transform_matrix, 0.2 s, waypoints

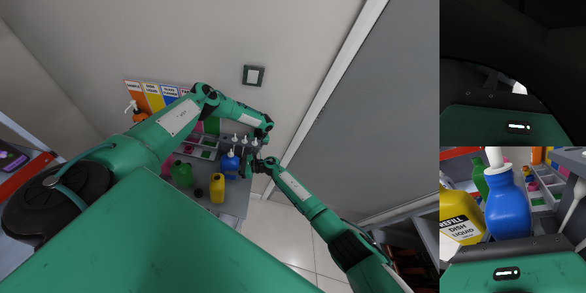R 496 239 86, -34 89 -30, 93 36 -1, 62. L 709 190 31, -6 9 -99, 55 -83 -10, 54. Base. Camera 122 44 738, 54 35 -76, 55 -84 0
right matrix: -0.100 0.934 -0.343 0.496 0.284 0.357 0.890 0.239 0.954 -0.008 -0.301 0.086; gripper: 0.062
left matrix: 0.835 0.547 -0.057 0.709 0.550 -0.831 0.087 0.190 0.000 -0.104 -0.995 0.031; gripper: 0.054
base: 0.000 0.000 0.000

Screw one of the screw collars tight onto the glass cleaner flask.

right matrix: -0.102 0.934 -0.342 0.496 0.284 0.357 0.890 0.238 0.953 -0.007 -0.302 0.086; gripper: 0.057
left matrix: 0.836 0.547 -0.054 0.708 0.549 -0.831 0.087 0.191 0.003 -0.103 -0.995 0.019
